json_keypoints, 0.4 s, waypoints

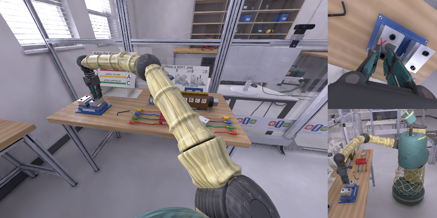R 988 -184 113, 0 0 -100, 69 73 0, 18. Base. Head -42 34. Camera 116 -60 483, 62 -55 -56, -67 -74 0
{"arm": {"points": [988.0, -183.8, 232.7, 974.8, -197.5, 112.7, 1001.0, -169.9, 112.7]}, "base": [0.0, 0.0, 0.000], "head": [-0.734, 0.593]}

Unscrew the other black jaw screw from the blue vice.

{"arm": {"points": [988.1, -184.1, 233.3, 969.0, -183.3, 113.4, 1007.0, -184.3, 113.3]}, "base": [0.1, 0.0, 0.000]}
